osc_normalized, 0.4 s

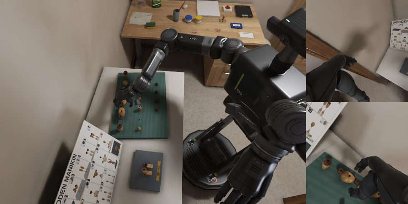R 574 -335 134, 5 -2 -100, 91 -42 6, 54, tips 15 13 124, 23 81 126, 6 81 125, -10 41 66, -22 39 60. L 434 263 527, 0 0 -100, -87 -50 0, 96, tips 15 12 123, 21 -106 124, 4 -106 125, -13 -107 122, -28 -104 102. Base. Camera 649 271 1050, -22 -51 -83, -91 41 -1

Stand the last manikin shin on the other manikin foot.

[-0.151, -0.579, -0.037, 0.005, -0.003, -0.074, -0.12, 0.000, 0.000, 0.000, 0.000, 0.000, 0.000, 0.000, 0.000, 0.000, 0.000, 0.000, 0.000, 0.000, 0.000, 0.000, 0.001, -0.002, 0.000, 0.000, 0.000, 0.000, -1.00, 0.000, 0.000, 0.000, 0.000, 0.000, 0.000, 0.000, 0.000, 0.000, 0.000, 0.000, 0.000, 0.000, 0.000, 0.000, 0.000, 0.000, 0.000]
